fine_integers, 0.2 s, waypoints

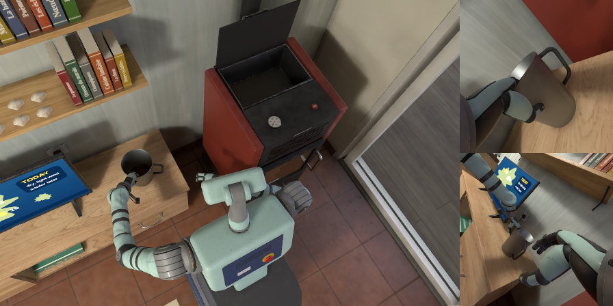R 399 -31 274, 29 27 -92, 75 53 39, 50, tips 12 8 104, 20 70 105, 5 71 105. L 613 232 108, 17 -14 -97, -76 61 -22, 0, tips 15 -39 100, 21 -49 105, 5 -46 103. Camera -91 245 1810, 33 -27 -90, -48 -87 8
39854,-3061,27419,13447,26279,5766,4990,1243,809,10436,1976,7047,10542,527,7070,10496,61309,23226,10841,-13059,27333,-3109,0,1538,-3946,9988,2103,-4936,10506,497,-4644,10323

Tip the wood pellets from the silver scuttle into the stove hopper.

39901,-3015,27414,13449,26279,5756,5033,1232,833,10434,1974,7061,10543,524,7082,10491,60588,22553,11917,-13109,27135,-3402,0,1781,-6181,8531,1605,-2890,9504,374,-3238,9490
